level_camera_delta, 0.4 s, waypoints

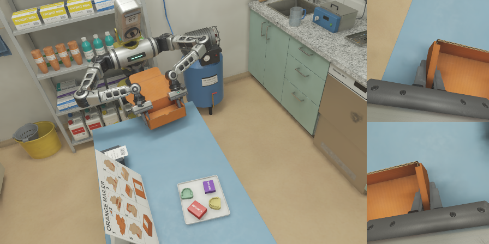R -329 1082 1238, 21 88 -42, -90 0 -44, 9. L -131 1081 1335, 20 88 -42, -90 0 -44, 9. Base. Camera 1165, -8 66 75, 99 11 0

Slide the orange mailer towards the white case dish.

R502500501500500500498 L501500501500499500497 B478498591
